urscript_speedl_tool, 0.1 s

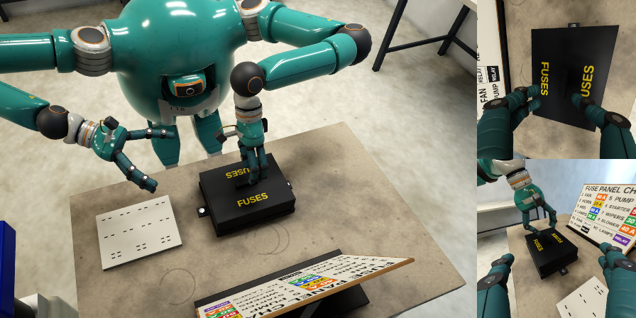R -170 629 486, 93 34 -15, -16 -1 -99, 126, tips 0 -75 145, 12 74 147, -12 74 147. L 41 687 499, 7 96 -29, -34 29 89, 47, tips 0 32 146, 12 -32 147, -12 -32 147. Base. Camera 814, 1 79 61, 100 -1 0

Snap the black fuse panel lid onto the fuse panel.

speedl(in_tool([0.000, 0.000, 0.000, 0.00, 0.00, 0.00]), a=5) # right
rq_move(0) # right
set_thumb([0.000, 0.000, 0.000]) # right
set_index([0.000, 0.000, 0.000]) # right
set_middle([0.000, 0.000, 0.000]) # right
speedl(in_tool([-0.087, -0.023, -0.060, 0.28, 0.55, -0.16]), a=5) # left
rq_move(135) # left
set_thumb([0.000, 0.000, 0.000]) # left
set_index([0.000, 0.000, 0.000]) # left
set_middle([0.000, 0.000, 0.000]) # left
set_base([0.000, 0.000, 0.00])
